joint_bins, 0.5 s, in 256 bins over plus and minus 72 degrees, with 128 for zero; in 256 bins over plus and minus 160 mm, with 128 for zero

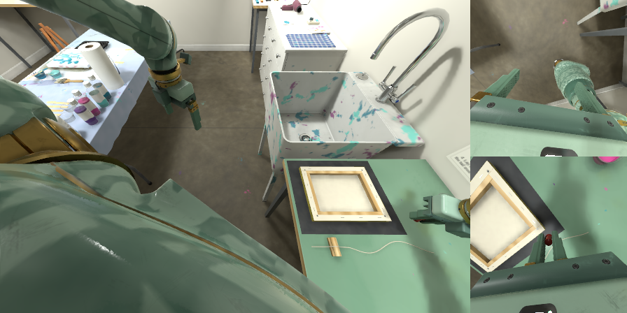R joints 37 44 -27 101 91 -122 61, 494 -335 97, 18 1 -98, 15 -99 1, 15. L joints -2 124 -7 132 126 -67 55, 326 378 226, 0 0 -100, 0 -100 0, 110. Torso joints 358. Base. Head 35 57. Camera 117 40 561, 45 31 -84, 57 -82 0

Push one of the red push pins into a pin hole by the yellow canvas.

135 109 109 137 127 118 133 0 128 128 128 128 128 128 128 255 128 128 128 128 128 128
